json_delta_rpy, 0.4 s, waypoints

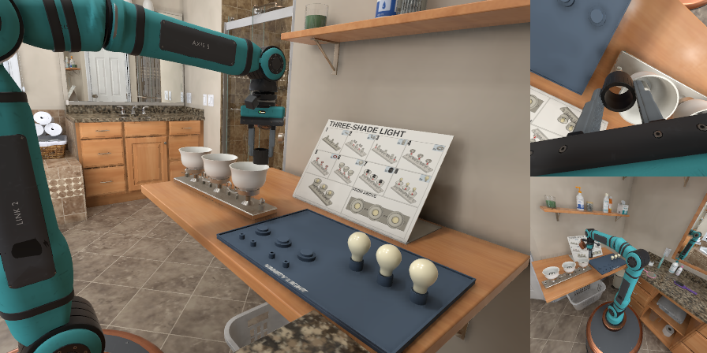R 517 193 994, 0 0 -100, -93 37 0, 41. Base. Camera 299 -630 1156, 26 93 -26, 96 -26 5

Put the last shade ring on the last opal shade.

{"arm": {"position": {"x": -15.7, "y": 75.0, "z": -14.7}, "rotation": {"roll": 0.3, "pitch": 0.4, "yaw": 12.7}, "grip": 0.01}}
